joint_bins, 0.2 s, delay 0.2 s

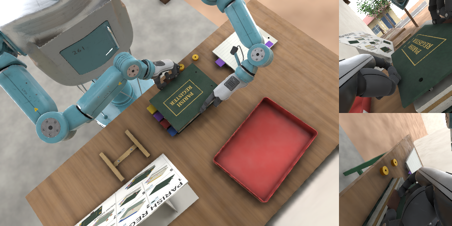R joints 84 4 -82 103 54 -63 -2, 423 155 869, 34 3 -94, -8 100 0, 17, tips 18 25 106, 17 70 107, 6 45 63. L joints 90 45 -87 60 141 -70 -84, 588 227 861, -2 -31 -95, -10 95 -31, 0, tips 33 -78 94, 24 -109 121, 5 -40 64. Torso joints 213. Base. Camera 806 -39 1711, -32 13 -94, 61 79 -10

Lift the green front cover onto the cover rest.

128 130 128 130 128 128 128 5 128 128 128 128 128 128 128 128 128 128 127 128 129 128 129 129 0 128 128 128 129 128 128 128 128 128 128 128 128 128
